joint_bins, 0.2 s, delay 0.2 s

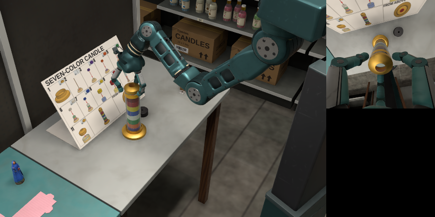R joints -10 33 93 31 -98 139, 556 137 227, 1 0 -100, -46 -89 0, 64, tips 0 -41 152, 35 20 152, -35 20 152. Torso joints 812. Base. Camera -420 803 1114, 59 -49 -64, -63 -77 1

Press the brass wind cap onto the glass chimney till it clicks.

128 129 129 128 126 129 128 128 126 128 130 129 128 126 129 128 128 128 128 128
